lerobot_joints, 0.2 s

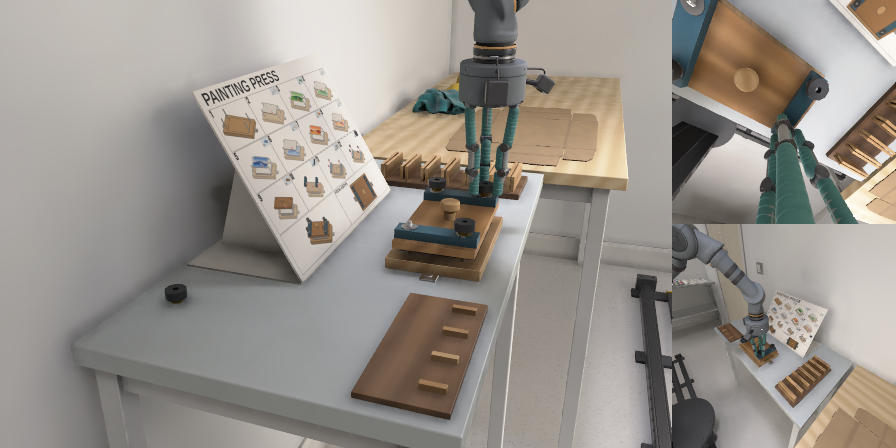R joints 34 -3 39 100 -13 47 -118, 522 -290 80, 0 -1 -100, 97 -26 0, 27. Torso joints 732. Base. Camera 386 721 416, 34 -86 -37, -93 -36 -2
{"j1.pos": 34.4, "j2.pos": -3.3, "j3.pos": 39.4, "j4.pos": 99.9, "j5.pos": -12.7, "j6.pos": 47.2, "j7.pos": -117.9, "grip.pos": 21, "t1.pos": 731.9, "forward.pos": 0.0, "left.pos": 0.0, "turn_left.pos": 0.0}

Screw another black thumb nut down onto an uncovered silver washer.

{"j1.pos": 30.6, "j2.pos": 2.2, "j3.pos": 39.6, "j4.pos": 99.5, "j5.pos": -12.6, "j6.pos": 47.9, "j7.pos": -90.0, "grip.pos": 0, "t1.pos": 732.0, "forward.pos": 0.0, "left.pos": -0.2, "turn_left.pos": 0.0}
